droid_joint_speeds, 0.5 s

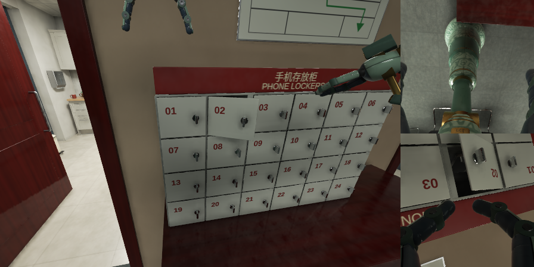R joints 30 103 -46 120 -62 16 73, 377 -309 1366, 74 41 -54, -38 91 17, 12, tips 0 -14 95, 0 9 95. L joints 113 13 -92 73 -70 99 -28, 413 -3 1471, 0 0 -100, 0 -100 0, 83, tips 0 50 96, 0 -49 97. Torso joints 727. Camera 121 -18 1395, 92 -17 -36, -18 -98 0

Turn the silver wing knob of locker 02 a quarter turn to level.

[-0.83, -0.50, 0.36, 0.22, 0.71, -1.43, -1.16, 0.76, 0.000, -0.014, 0.007, 0.000, 0.030, 0.011, 0.00, 0.00, 0.00, 0.00, 0.00, 0.00, 0.00, 0.00, 0.000, 0.000, 0.000, 0.000, 0.000, 0.000, 0.000]
